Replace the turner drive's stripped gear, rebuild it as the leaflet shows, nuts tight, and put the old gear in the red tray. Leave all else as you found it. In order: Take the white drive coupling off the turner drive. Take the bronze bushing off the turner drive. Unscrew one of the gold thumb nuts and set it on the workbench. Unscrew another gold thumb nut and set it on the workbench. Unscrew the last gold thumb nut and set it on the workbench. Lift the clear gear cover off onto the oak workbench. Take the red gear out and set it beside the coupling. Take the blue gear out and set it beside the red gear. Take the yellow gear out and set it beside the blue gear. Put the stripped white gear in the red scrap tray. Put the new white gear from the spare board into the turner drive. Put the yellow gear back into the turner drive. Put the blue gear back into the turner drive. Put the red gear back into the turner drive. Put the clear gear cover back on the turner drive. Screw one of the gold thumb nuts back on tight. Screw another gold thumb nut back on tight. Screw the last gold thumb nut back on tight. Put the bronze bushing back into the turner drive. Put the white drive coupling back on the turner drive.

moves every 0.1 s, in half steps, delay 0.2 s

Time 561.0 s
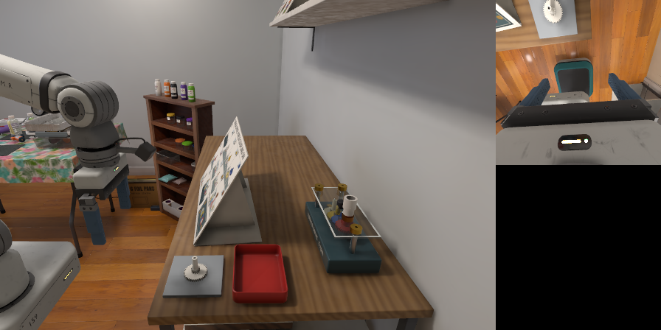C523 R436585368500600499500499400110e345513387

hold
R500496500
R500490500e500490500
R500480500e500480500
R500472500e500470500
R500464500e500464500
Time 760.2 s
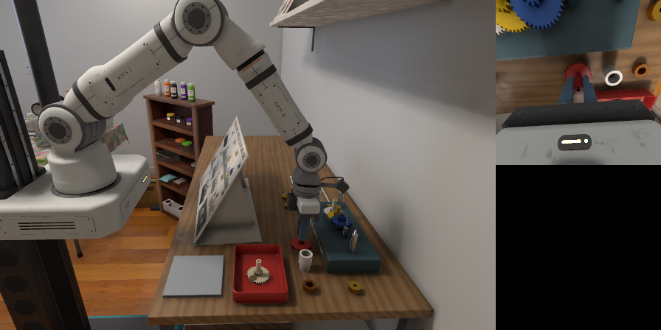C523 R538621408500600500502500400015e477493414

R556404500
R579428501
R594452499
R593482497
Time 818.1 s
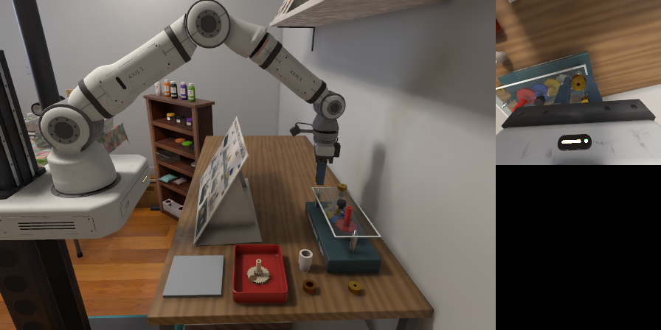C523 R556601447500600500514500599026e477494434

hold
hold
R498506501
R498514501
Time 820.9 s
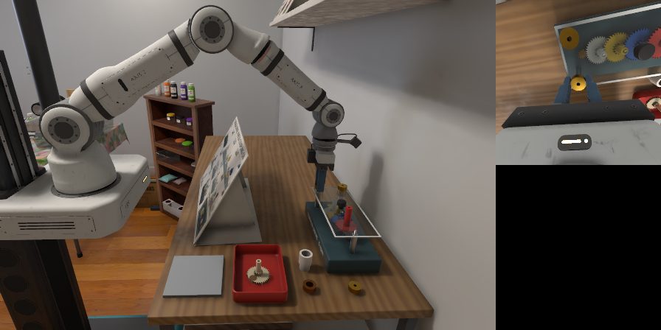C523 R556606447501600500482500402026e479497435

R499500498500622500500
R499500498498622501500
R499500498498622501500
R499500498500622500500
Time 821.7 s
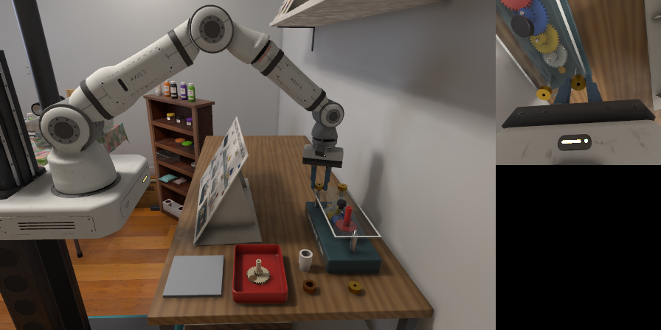C523 R556607447500600500412500547026e479497435

R499500498498574501500
R499500498501530502500
hold
hold
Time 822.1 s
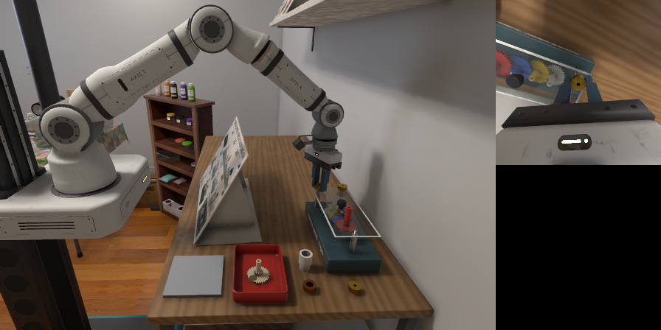C523 R556607447500600500459500591026e479497435

R499500498500498500510
R499500498500488500507
R499500498501448502500
R500500500500406500500
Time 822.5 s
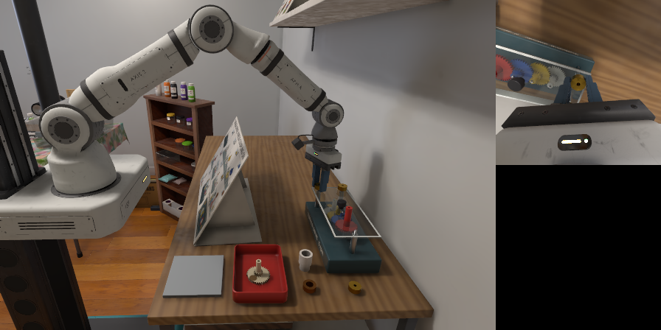C523 R556607447501600500459500591029e478497435

R501500502500384500500
R501498502500380500500
R500498500500378500500
R500500500502378499500
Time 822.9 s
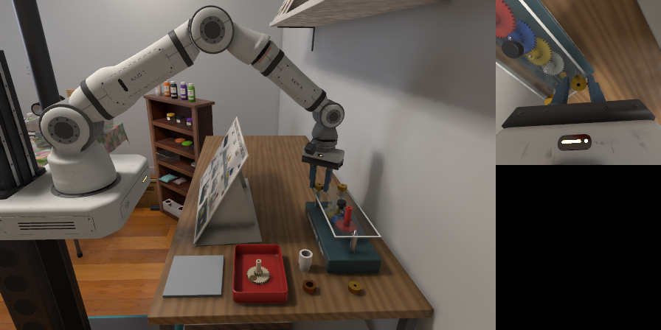C523 R556607447500600500407500536033e479497435

R498500501502378499500
R500500500500378500500
R500498500500376500500
R500500500500378500500
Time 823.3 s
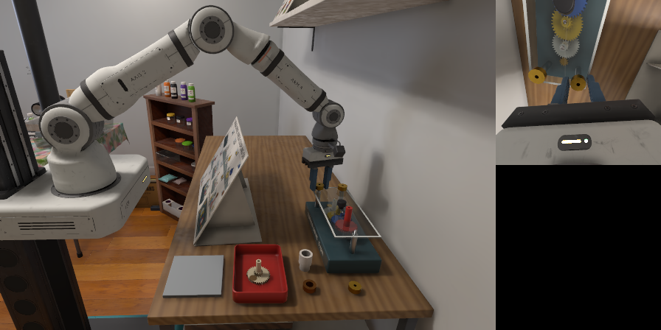C523 R556607447500600500413500451033e479497435

R499500498500378500500
R497500499500378500500
R498498501502378499500
R500498500502378499500
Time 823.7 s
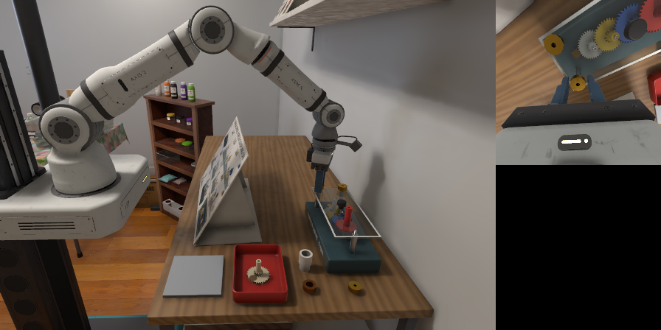C523 R556607447500600500473500404033e479497435

R500500500500378500500
R500500500500378500500
R500500500500378500500
R500498500500378500500
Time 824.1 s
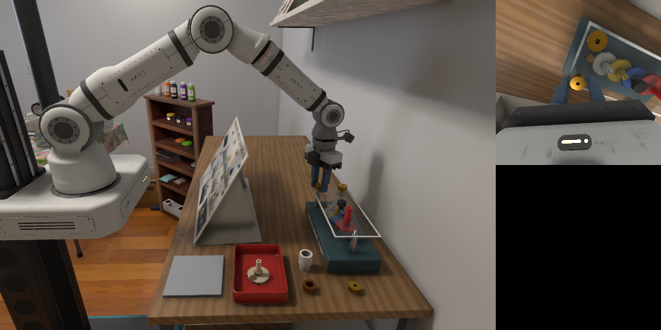C523 R556607447500600500557500418033e479497435

R500500500500378500500
R500500500502378499500
R499500498502378499500
R499498498502378499500
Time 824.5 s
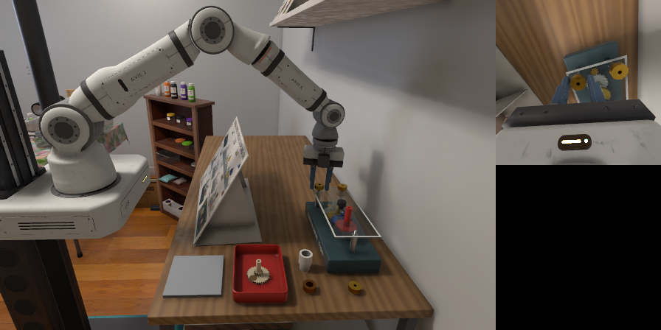C523 R556607447500600500600500492033e479497435

R498498501500376500500
R500500500499376498500
R500500500502378499500
R500500500502386499500
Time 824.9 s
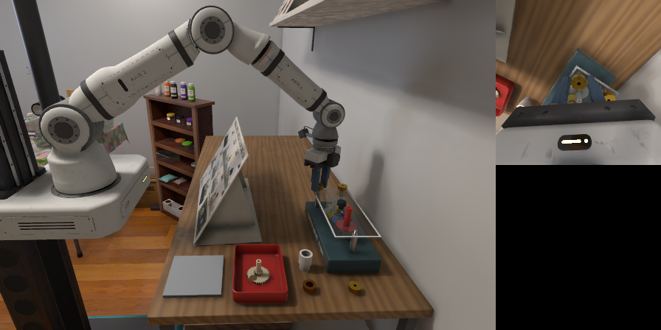C523 R556607447500600500560500580033e479497435

R500500500500428500500
R498500501500472500500
hold
hold
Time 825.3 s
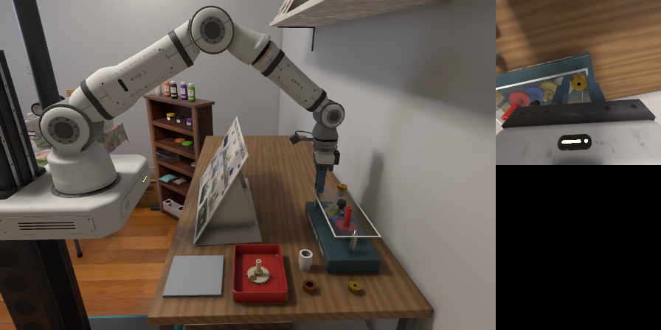C523 R556607447500600500510500599033e479497435

R500498500500502500467
hold
R500500500500504500500
R499500498500512500500
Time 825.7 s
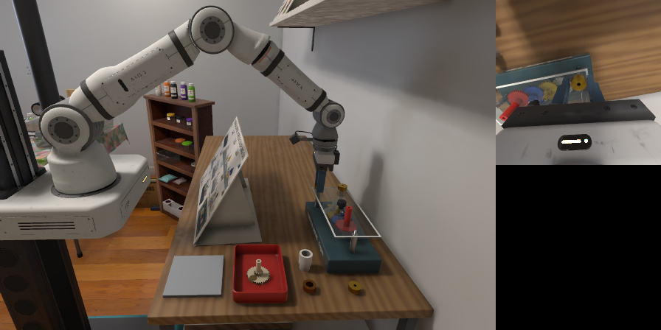C523 R556607447500600500511500599027e479497435

R499500498500550500500
R499500498500590500500
R499500498498614501500
R499500498498620501500
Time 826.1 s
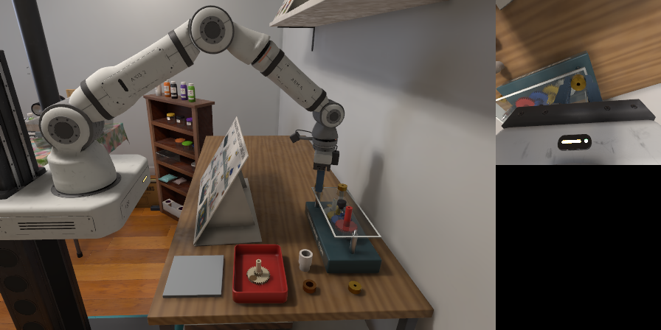C523 R556607447500600500544500590026e479497435

R499500498498622501500
R499500498498622501500
R499500498498622501500
R499500498499622503500
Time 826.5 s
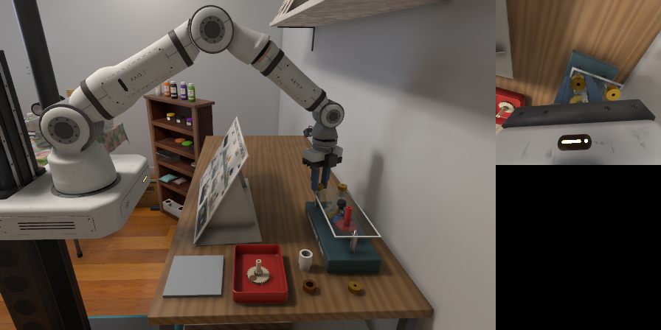C523 R556607447501600500597499524026e479497435

R499500498499622503500
R499500498499622503500
R499500498499622503500
R499500498499622503500
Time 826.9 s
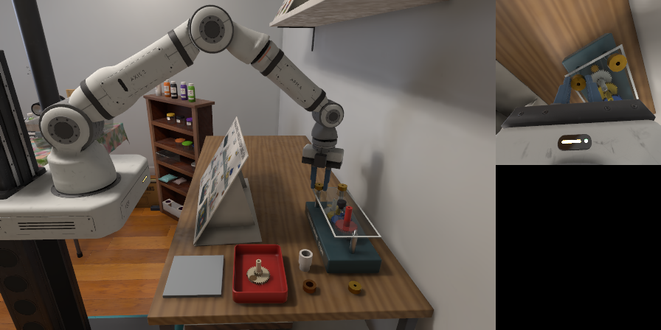C523 R556607447501600500586499449026e479497435

R499500498499622503500
R499500498499622503500
R499500498501622502500
R499500498501624502500
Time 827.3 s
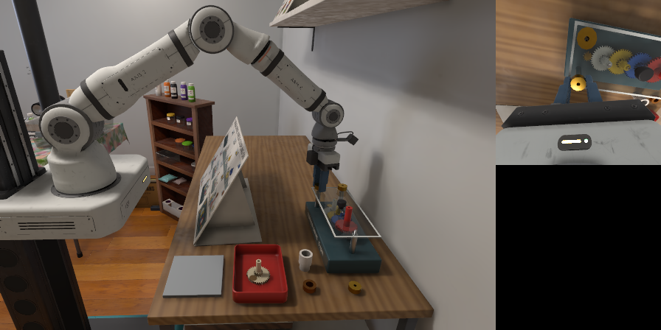C523 R556607447500600500505500400026e479497435

R499500498501624502500
R499500498500622500500
R499500498500622500500
R499500498501622502500
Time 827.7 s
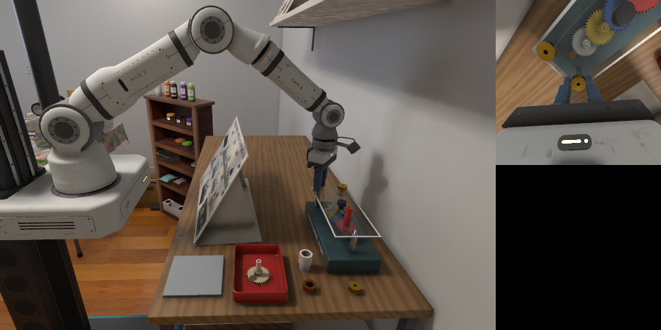C523 R556607447500600500425500434026e479497435

R499500498499622503500
R499500498498622501500
R499500498498622501500
R499500498498622501500
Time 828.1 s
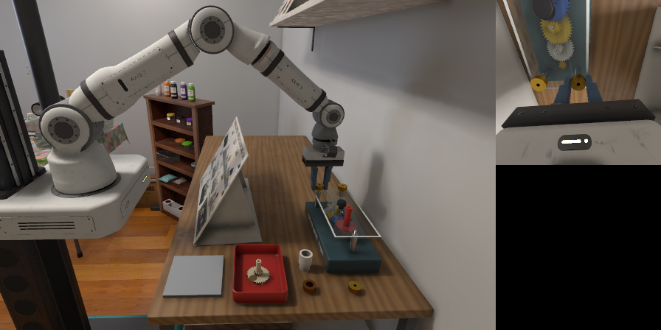C523 R556607447500600500400500505026e479497435

R499500498498622501500
R499500498499614503500
R499500498499574503500
hold
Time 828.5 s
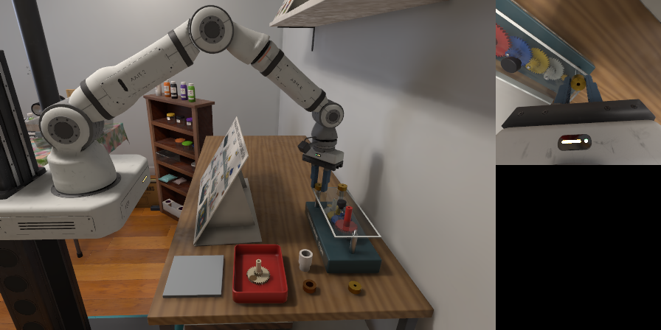C523 R556607447501600500448500585026e479497435

R499500498500506500500
R499500498500500500500
hold
R499500498500498500510
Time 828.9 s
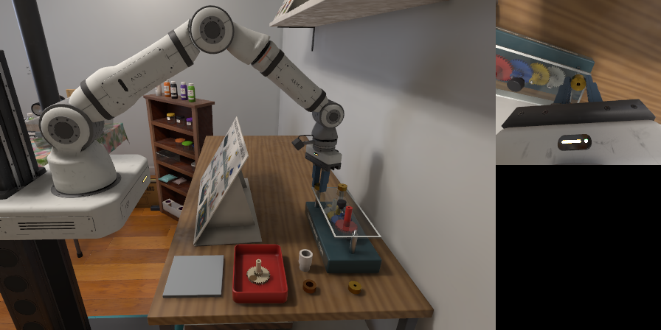C523 R556607447500600500460500592026e479497435

R499500498500498500507
R499500498500488500500
R500500500500448500500
R501500502500406500500
R501500502500384500500
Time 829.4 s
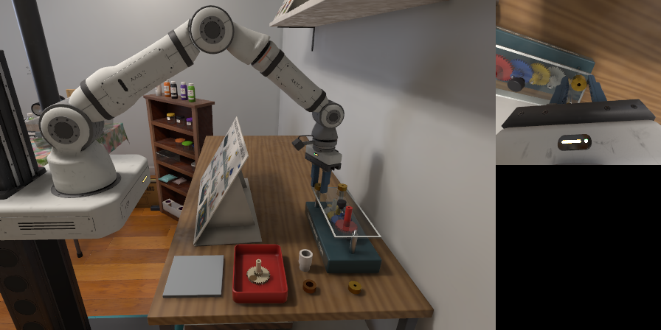C523 R556607447500600500457500590036e479497435

R500498500502380499500
R500498500502378499500
R500498500500378500500
R500500500500378500500
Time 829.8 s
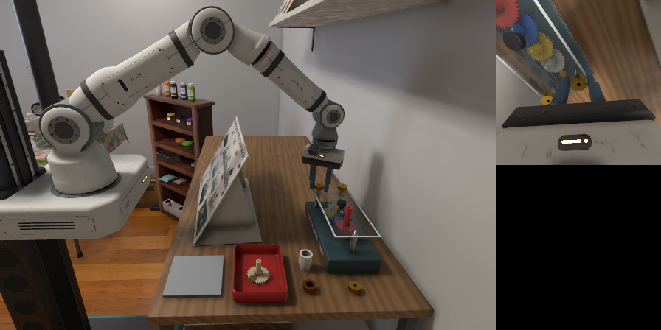C523 R556607447500600500403500526033e479497435

R498500501500378500500
R497500499500378500500
R500500500500378500500
R500500500502378499500
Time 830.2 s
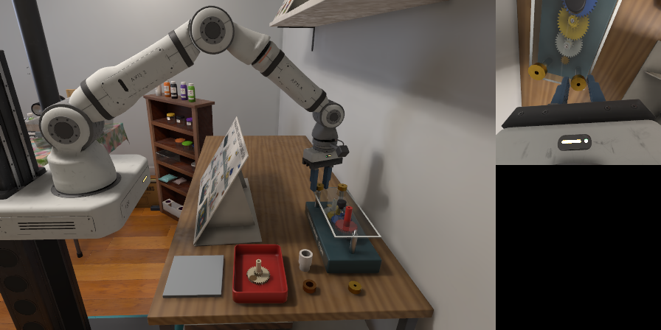C523 R556607447500600500419500441033e479497435

R500500500503378501500
R499498498500378500500
R500498500500378500500
R500500500500378500500
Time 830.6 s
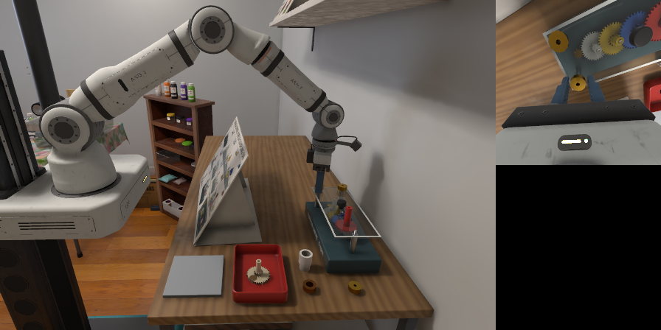C523 R556607447500600501494501400033e479497435

R500500500500378500500
R500500500502376499500
R498498501502376499500
R499498498500378500500
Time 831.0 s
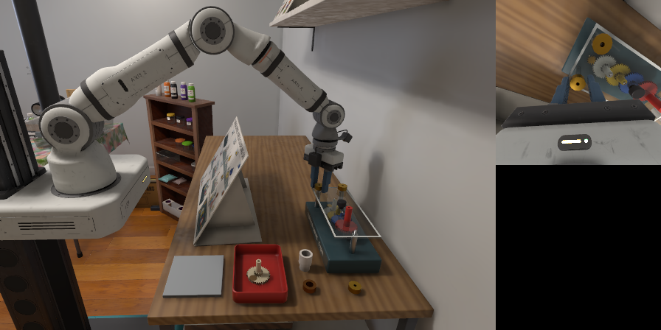C523 R556607447500600500574500432033e479497435

R500500500499378498500
R500500500502378499500
R498500501502378499500
R500500500500378500500
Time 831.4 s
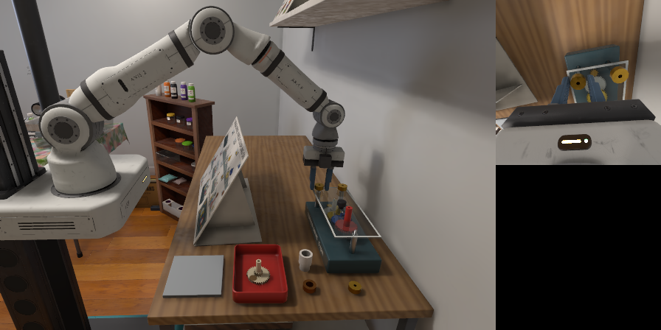C523 R556607447500600500600500504033e479497435

R500500500500378500500
R500500500502378499500
R499498498502386499500
R500498500500428500500
